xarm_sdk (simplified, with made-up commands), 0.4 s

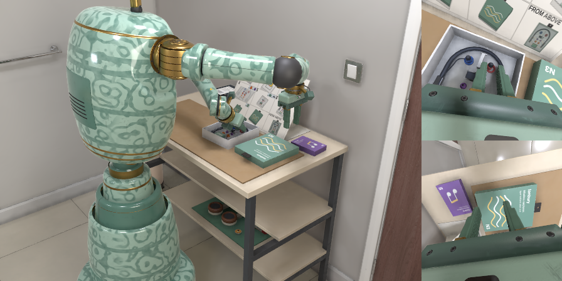R 509 -322 151, 0 -1 -100, -100 -6 0, 43. L 488 -73 45, 70 16 -70, 22 -97 1, 19. Base. Camera -641 -1323 844, 55 70 -45, 79 -62 -1
right.set_servo_cartesian([509.3, -321.8, 150.5, 179.9, -0.4, -86.6])
right.set_gripper_position(334)
left.set_servo_cartesian([488.5, -73.2, 44.5, 179.6, -45.9, 13.2])
left.set_gripper_position(147)
base.move(0.0, 0.0, 0.0)

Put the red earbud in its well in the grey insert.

right.set_servo_cartesian([509.3, -321.5, 150.7, 179.9, -0.4, -86.6])
left.set_servo_cartesian([490.0, -73.2, 62.6, 179.7, -32.2, 13.1])
left.set_gripper_position(100)
